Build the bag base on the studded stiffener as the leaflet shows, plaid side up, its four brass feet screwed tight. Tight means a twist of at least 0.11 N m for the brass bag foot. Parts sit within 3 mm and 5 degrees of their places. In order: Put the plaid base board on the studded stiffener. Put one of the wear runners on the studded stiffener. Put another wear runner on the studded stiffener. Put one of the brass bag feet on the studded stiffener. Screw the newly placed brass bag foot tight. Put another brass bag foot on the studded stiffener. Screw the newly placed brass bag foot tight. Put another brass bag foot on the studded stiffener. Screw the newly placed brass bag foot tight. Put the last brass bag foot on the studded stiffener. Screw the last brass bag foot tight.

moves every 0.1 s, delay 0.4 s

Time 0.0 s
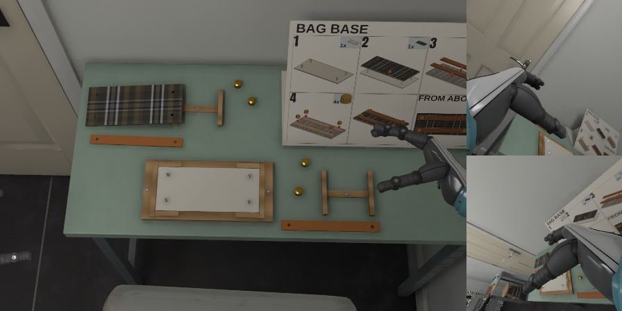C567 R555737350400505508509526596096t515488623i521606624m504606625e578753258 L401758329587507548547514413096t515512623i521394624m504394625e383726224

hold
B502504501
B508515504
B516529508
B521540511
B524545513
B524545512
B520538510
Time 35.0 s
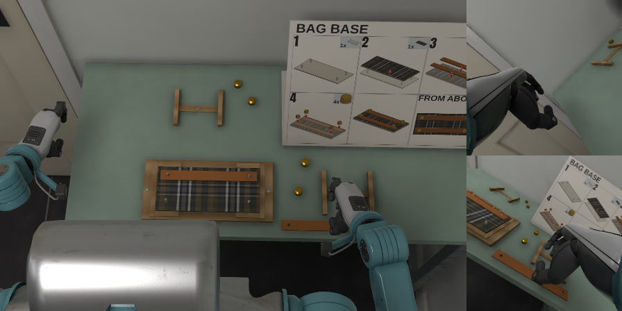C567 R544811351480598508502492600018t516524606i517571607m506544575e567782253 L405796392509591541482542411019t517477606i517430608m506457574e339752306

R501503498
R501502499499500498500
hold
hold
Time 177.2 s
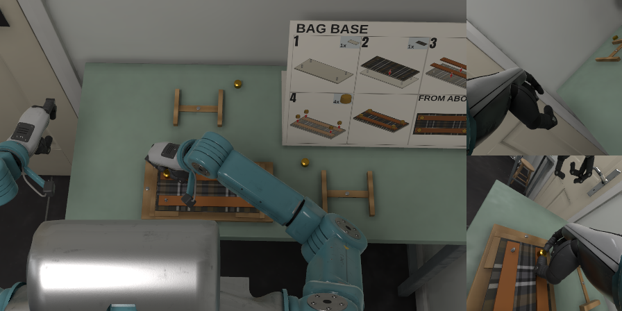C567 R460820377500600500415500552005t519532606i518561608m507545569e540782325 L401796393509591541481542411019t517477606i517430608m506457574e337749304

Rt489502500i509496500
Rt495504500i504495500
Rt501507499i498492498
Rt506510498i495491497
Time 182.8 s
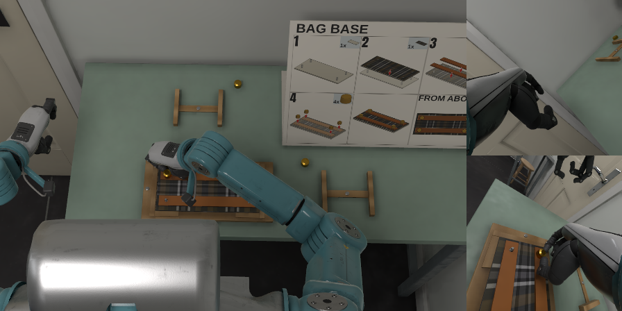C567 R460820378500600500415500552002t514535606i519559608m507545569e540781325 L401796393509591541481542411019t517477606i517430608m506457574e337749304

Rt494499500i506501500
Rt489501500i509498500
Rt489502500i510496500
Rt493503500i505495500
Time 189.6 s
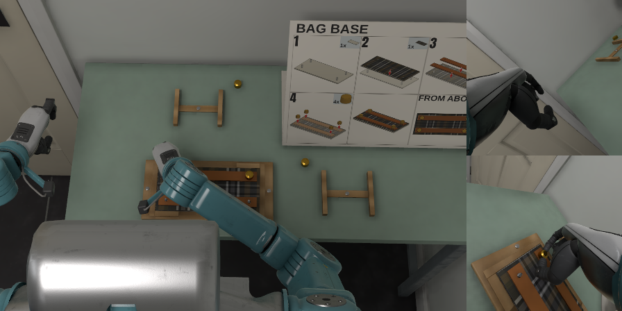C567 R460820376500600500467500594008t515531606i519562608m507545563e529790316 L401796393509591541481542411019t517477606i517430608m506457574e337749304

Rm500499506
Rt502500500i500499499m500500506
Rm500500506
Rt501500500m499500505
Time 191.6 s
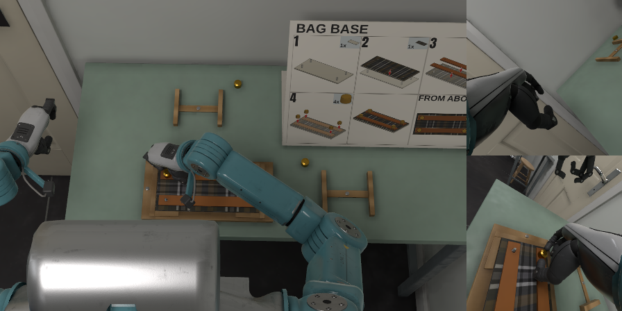C567 R459820377500600500415500553012t517528606i517566607m506544574e540782326 L401796393509591541481542411019t517477606i517430608m506457574e337749304

hold
Rt500505500i500495500
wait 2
Ri500498500
Rt500498499
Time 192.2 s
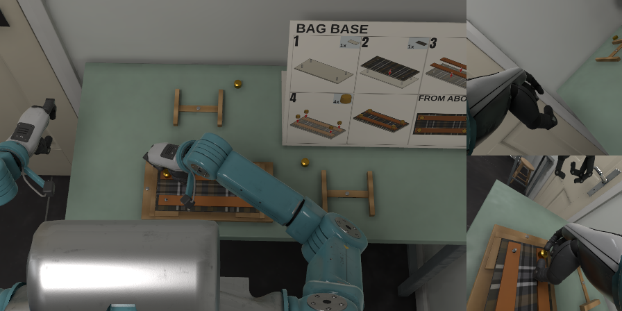C567 R459820377500600500415500553012t517528606i517566607m506544574e540782326 L401796393509591541481542411019t517477606i517430608m506457574e337749304

Rt501500498i501497498m500500498
Rt501502498i501495498m500500497
Rm500500497
Rt500504499i500495498m500500497
Ri501495498m500500497
Rt500504499i501494498m500500497
Rm500500497
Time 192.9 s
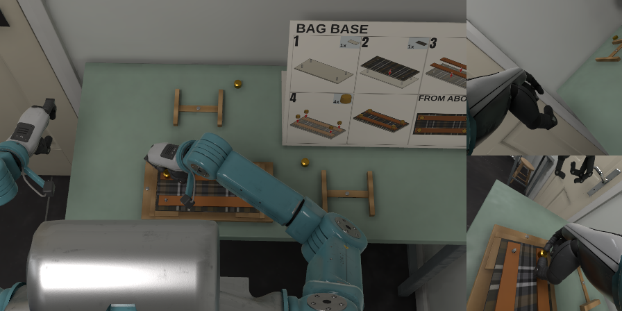C567 R459820377500600500415500553005t518532605i518561607m506544572e540782326 L401796393509591541481542411019t517477606i517430608m506457574e337749304

R500500500t501504498m500500497
Rt501505498m500500497
Ri501493497m500500497
hold
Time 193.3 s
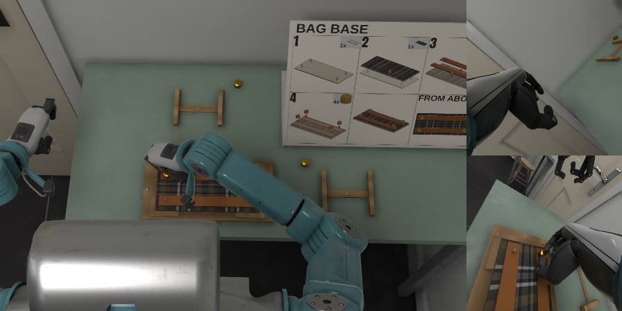C567 R459820377500600500415500553004t517533606i518561608m506544568e540782326 L401796393509591541481542411019t517477606i517430608m506457574e337749304

Rm500501498
hold
hold
hold
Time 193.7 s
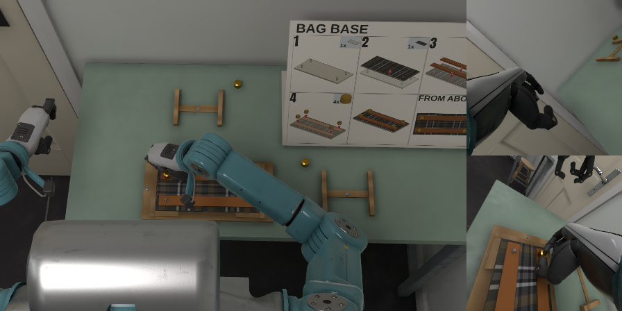C567 R459820377500600500415500553004t518533606i518560608m506544564e540782326 L401796393509591541481542411019t517477606i517430608m506457574e337749304

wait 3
Ri501496498m500500501
Rt500498500i500504500m500500502
Rt499498500i501505500m500500503
Rt496498500i505503500m500500503
Rt491500500i508500500
Rt490502500i510496500m500500502
Rt492503500i506495500
Rt499506499i501493499m500500502
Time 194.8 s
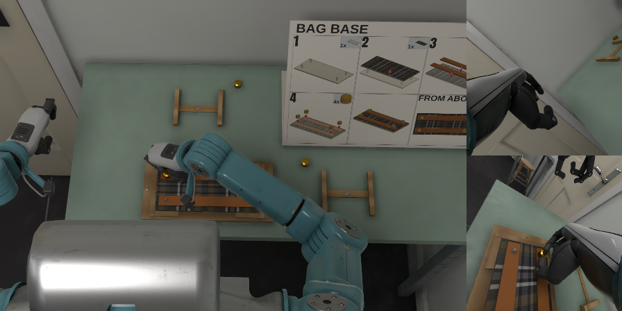C567 R459820377500600500415500553007t517531606i518563608m506545565e540782326 L401796393509591541481542411019t517477606i517430608m506457574e337749304

Rt505509498i496491497
Rt508511497i494489496
Rt507507498i494491496
Rt507507497
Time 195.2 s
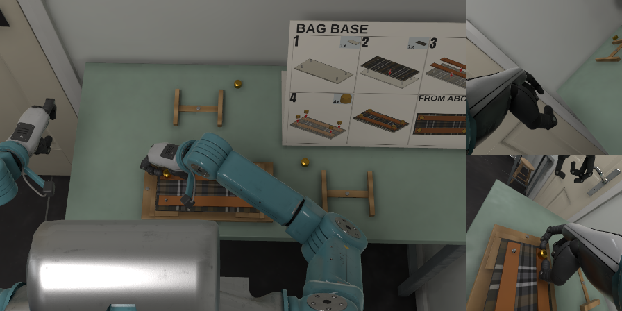C567 R459820377500600500415500553005t507533606i529561608m506545568e540782326 L401796393509591541481542411019t517477606i517430608m506457574e337749304

Rt508506496
Ri495491494m500500501
Rt509507496
Rt510507496i496491494
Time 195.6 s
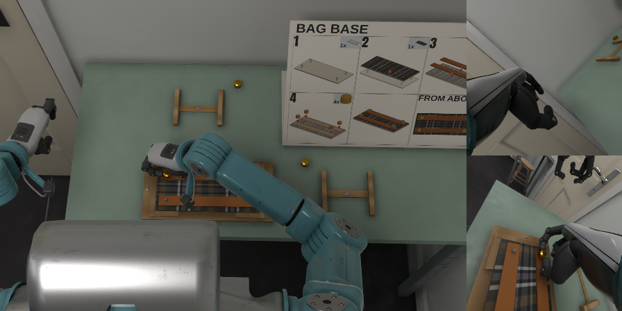C567 R459820377500600500415500553000t509537606i527558609m506545569e540782326 L401796393509591541481542411019t517477606i517430608m506457574e337749304

Ri497491494
Rt510508495
Ri500491495
Rt506505497i502493496
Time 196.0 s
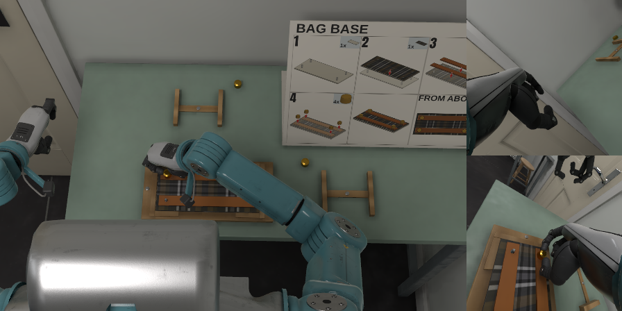C567 R459820377500600500415500553001t510536606i523559609m506545570e540782326 L401796393509591541481542411019t517477606i517430608m506457574e337749304

Rt505500499i500500499
Rt505495500i499505500
Rt505494500i498506500
Ri499505500
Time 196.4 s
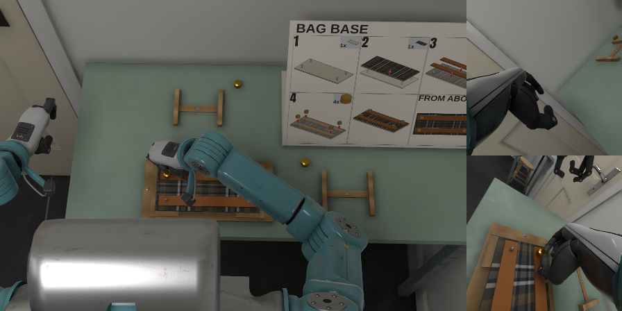C567 R460820378500600500415500553000t514536605i518559608m506545570e540781326 L401796393509591541481542411019t517477606i517430608m506457574e337749305

Rt501498501i500502500
Rt499499501
Rt500499500
Rm500500501
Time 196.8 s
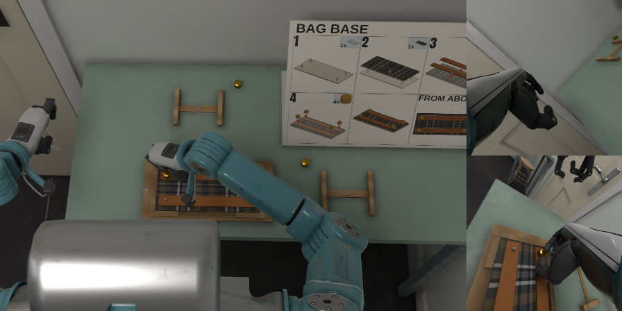C567 R460820377500600500415500553006t518532605i518563608m506545570e540782326 L401796393509591541481542411019t517477606i517430608m506457574e337749304

Rt499498501m500499504
Rm500499504
Rt499499501
R499500499
Rm500500501
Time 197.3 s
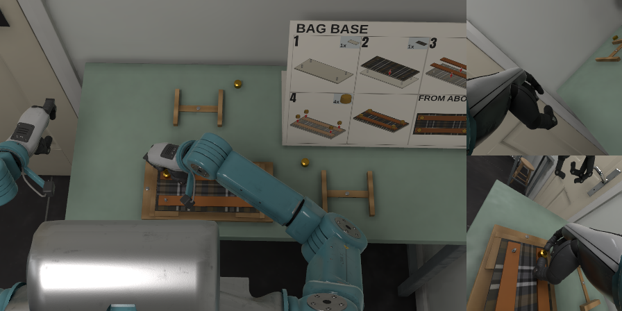C567 R459820377500600500415500553010t519529605i518565608m506545570e540782326 L401796393509591541481542411019t517477606i517430608m506457574e337749304

R499500499
hold
hold
Rt500501500i500499500
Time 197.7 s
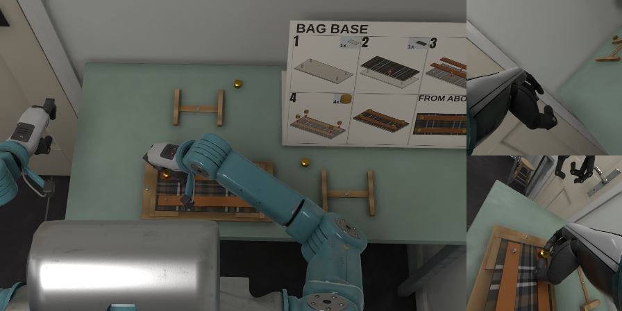C567 R459820376500600500415500553011t518528607i518565608m506543574e540782326 L401796393509591541481542411019t517477606i517430608m506457574e337749304

Rt500505500i500495500
hold
Rt500504500i501495500
Rt500498499i500499499
Rt501506496i502492495m500500498
Rt502514492i503485491m500500497
Rt502519490i504482489m500500497
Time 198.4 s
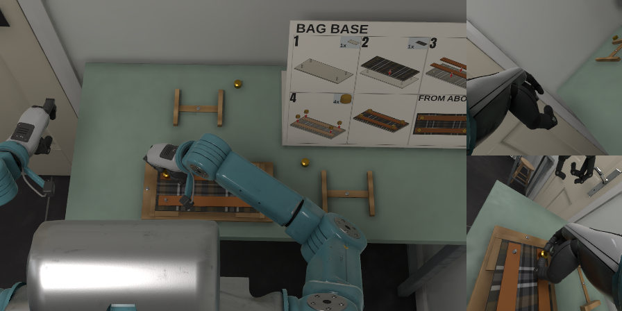C567 R459820376500600500415500553006t518531607i518562608m506543574e540782326 L401796393509591541481542411019t517477606i517430608m506457574e337749304

Rm500500497
Rt502519490i503481489m500500497
Ri504481488m500500497
Rm500500497
Rm500500497
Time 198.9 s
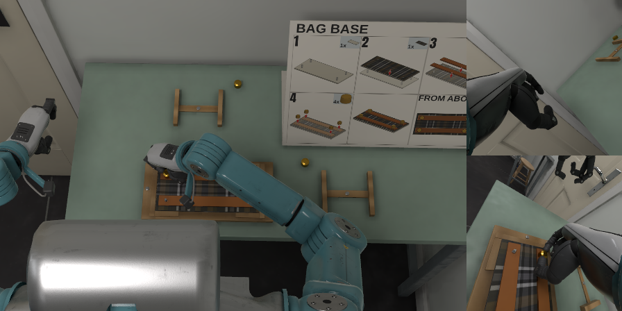C567 R459820376500600500415500553004t518533606i518560608m506543571e540782326 L401796393509591541481542411019t517477606i517430608m506457574e337749304

hold
Rm500500497
R500500500500506500500
R500500500500515500500
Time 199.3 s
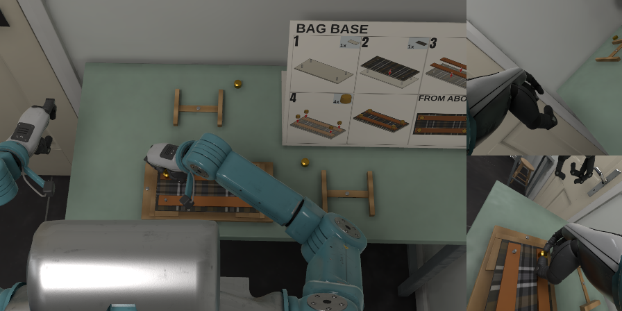C567 R459820376500600500415500553004t518533606i518560608m506544567e540782326 L401796393509591541481542411019t517477606i517430608m506457574e337749304

R500500500500521500500t503519489m500501498
R501500500500523500500
R501500500500523500500
R501500500500523500500
R501500500500523500500
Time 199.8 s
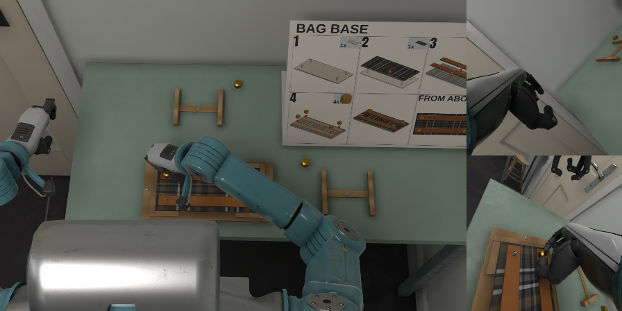C567 R459820376500600500421500561004t516533606i519560608m506544564e539783324 L401796393509591541481542411019t517477606i517430608m506457574e337749304

R501500499500523499500
R501500499500517499500
hold
R501500500500502500500
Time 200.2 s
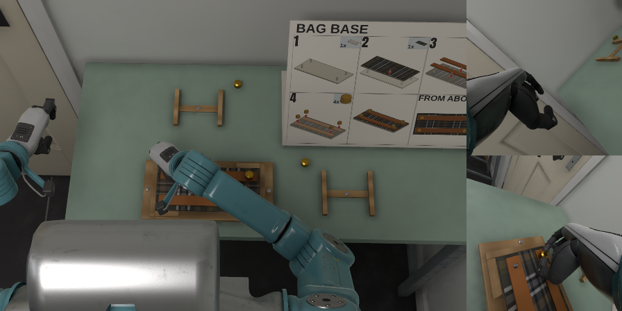C567 R459820376500600500446500584004t515533606i519560608m506545563e534788319 L401796393509591541482542411019t517477606i517430608m506457574e337749304

hold
Rt507518490
Rt504509496i501490495
Rt500499500i500499500
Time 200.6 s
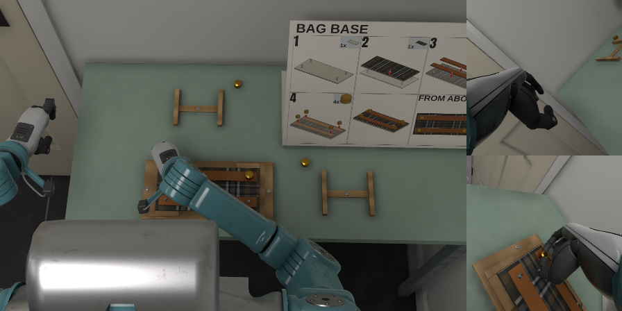C567 R459820376500600500467500594004t514533606i519560608m506545563e528790316 L401796393509591541482542411019t517477606i517430608m506457574e337749304

Ri500501500
Rt500498500i500502500
Rt500498500i500502500
Rt500496500i500503499
R500500500i500504499
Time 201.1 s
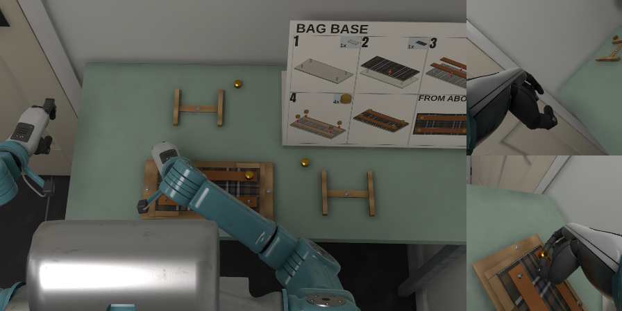C567 R459820376500600500467500594004t514533606i519560608m506545563e528790316 L401796393509591541481542411019t517477606i517430608m506457574e337749304

Ri499503500m500499502
Rt502499500m500499506
Ri499500500m500498507
Rt502500500m500499507
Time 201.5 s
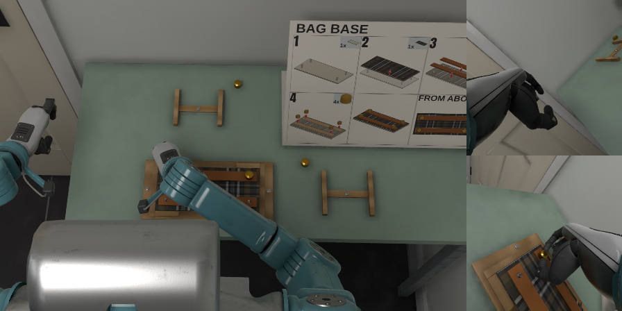C567 R460820376500600500467500594009t514530606i519563608m506545563e528790316 L401796393509591541481542411019t517477606i517430608m506457574e337749304

Rt502500500m500500506
Rm500501504
hold
hold
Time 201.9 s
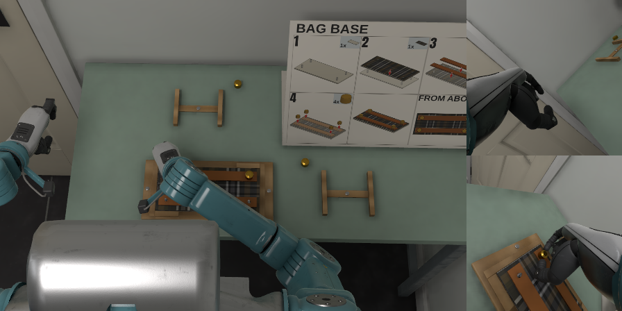C567 R460820376500600500467500594012t515528606i518566608m506543568e528790316 L401796393509591541481542411019t517477606i517430608m506457574e337749304

R500493500t499496500i499504500
R500483500e500495507
R503475505502499499500e503493511
R508473512506498499500e506492512
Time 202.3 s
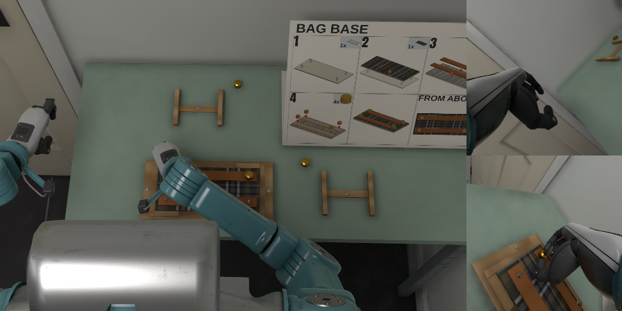C567 R460820376500600500467500594012t517528607i518566608m506543574e528790316 L401796393509591541481542411019t517477606i517430608m506457574e337749304

R515478522510497498500t500499500
R522486531513496497500
R525492536516496497500
R526494538517495497500
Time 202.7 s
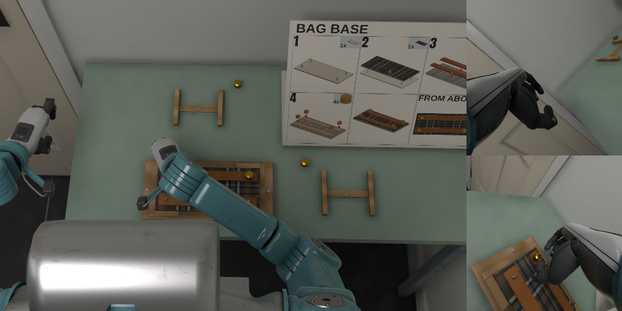C567 R460814377500600501466499594017t516524607i517570608m506543574e529788319 L401796393509591541481542411019t517477606i517430608m506457574e337749304

R526497538516495496500
R526501538515495496500
R526504539509495494500
R526507541500495491500
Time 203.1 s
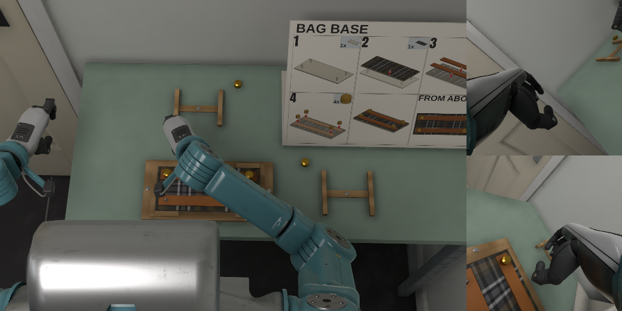C567 R469807389504598519461483591018t516523607i517570608m506543574e536785322 L401796393509591541481542411019t517477606i517430608m506457574e337749304

R526511542494495488500e503473528
R525515542493494488500
R523516539493495488500
R521516535493496489500
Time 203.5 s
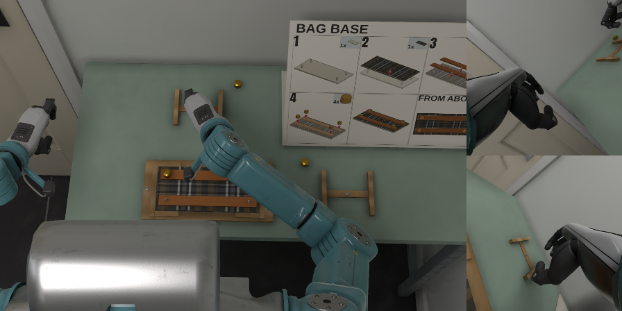C567 R480806407509592538453470583018t516523607i517570608m506543574e545781324 L401796393509591541481542411019t517477606i517430608m506457574e337749304

R517512528495496491500
R512508519497497494500
R507505512498499497500
R504504507498499498500
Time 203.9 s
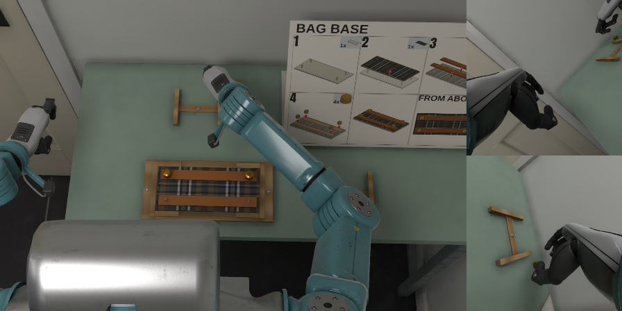C567 R492812424522593531443487581018t516523607i517570608m506543574e543770336 L401796393509591541481542411019t517477606i517430608m506457574e337749304

R503502505
R502501503500500499500
hold
R500501500
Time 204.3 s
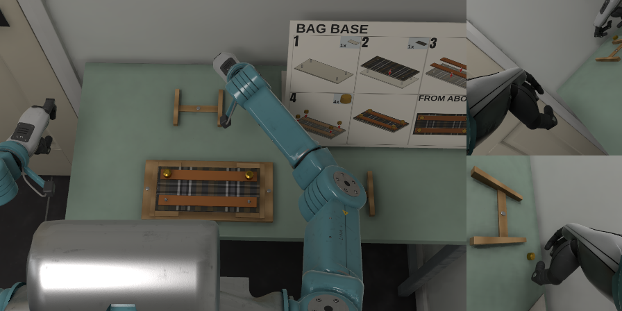C567 R498816433530592526439498579018t516523607i517570608m506543574e537764342 L401796393509591541481542411019t517477606i517430608m506457574e337749304

hold
hold
hold
R499508500
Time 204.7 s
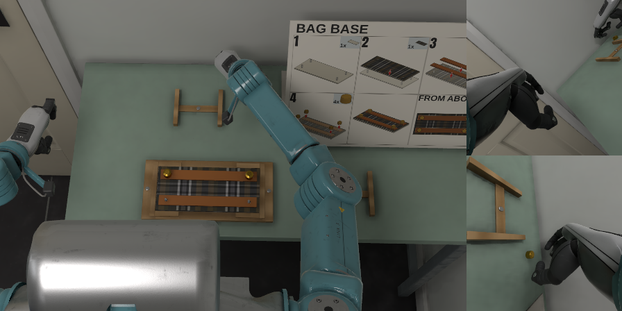C567 R499817435532591525438500579018t516523607i517570608m506543574e535763343 L401796393509591541481542411019t517477606i517430608m506457574e337749304

R498516499
R498518499
R499515500
R500510500
R500506500
